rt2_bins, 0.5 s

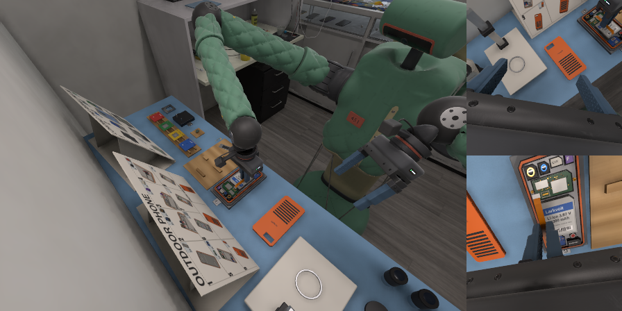R 632 -153 889, 0 0 -100, 1 -100 0, 8. L 552 115 1067, 62 -27 -73, -65 -70 -29, 110. Base. Camera 914 156 1483, -40 -52 -75, -77 64 -4

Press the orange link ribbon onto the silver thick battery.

0 124 118 112 128 128 135 242 128 128 128 128 128 128 0 128 128 128
